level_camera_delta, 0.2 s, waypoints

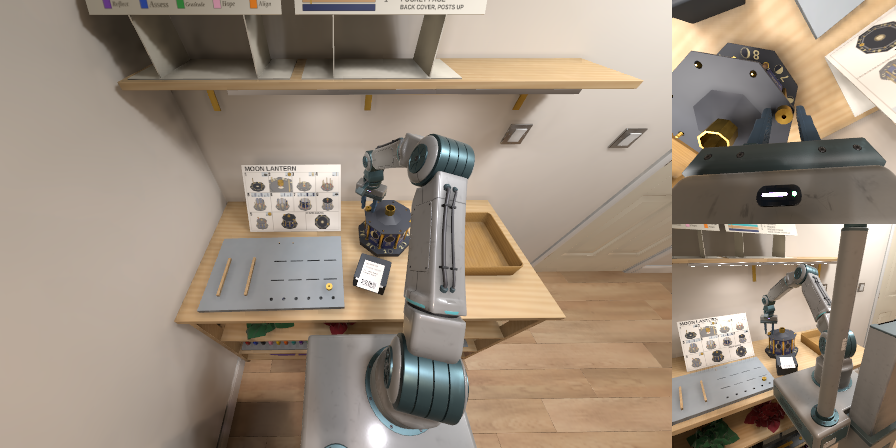R 136 657 669, 0 100 -1, -86 1 51, 34. Base. Head -1 49. Camera 811, 0 75 66, 100 0 0

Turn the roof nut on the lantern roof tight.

R501500500500453500500 B500500500 E500500
